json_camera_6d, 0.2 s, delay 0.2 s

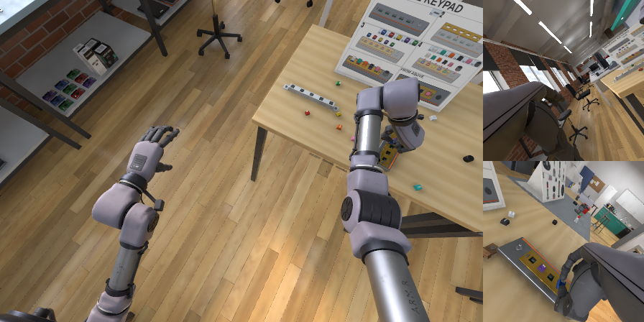R 496 -58 690, 0 36 93, 87 46 -18, 4, tips 15 31 109, 21 54 110, 5 45 63, -12 43 55, -28 40 51. L -212 -34 630, 22 -27 94, -20 93 32, 96, tips 15 12 123, 26 -105 124, 5 -106 125, -16 -106 122, -40 -102 103. Base. Camera 683, 0 -36 -93
{"right": {"position": [0.496, -0.058, 0.690], "rotation": [0.495, -0.811, 0.311, 0.869, 0.462, -0.176], "gripper": 0.004, "thumb": [0.015, 0.031, 0.109], "index": [0.021, 0.054, 0.110], "middle": [0.005, 0.045, 0.063], "ring": [-0.012, 0.043, 0.055], "little": [-0.028, 0.040, 0.051]}, "left": {"position": [-0.212, -0.034, 0.630], "rotation": [0.955, 0.256, -0.149, -0.199, 0.927, 0.317], "gripper": 0.096, "thumb": [0.015, 0.012, 0.123], "index": [0.026, -0.105, 0.124], "middle": [0.005, -0.106, 0.125], "ring": [-0.016, -0.106, 0.122], "little": [-0.040, -0.102, 0.103]}, "base": [0.000, 0.000, 0.000]}

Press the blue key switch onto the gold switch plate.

{"right": {"position": [0.497, -0.058, 0.690], "rotation": [0.495, -0.810, 0.313, 0.869, 0.462, -0.179], "gripper": 0.000, "thumb": [0.017, 0.040, 0.105], "index": [0.021, 0.045, 0.104], "middle": [0.005, 0.045, 0.063], "ring": [-0.012, 0.043, 0.056], "little": [-0.027, 0.040, 0.051]}, "left": {"position": [-0.212, -0.034, 0.630], "rotation": [0.955, 0.256, -0.151, -0.199, 0.927, 0.317], "gripper": 0.096, "thumb": [0.015, 0.012, 0.123], "index": [0.026, -0.105, 0.124], "middle": [0.005, -0.106, 0.125], "ring": [-0.016, -0.106, 0.122], "little": [-0.040, -0.102, 0.103]}, "base": [0.054, 0.091, -0.174]}
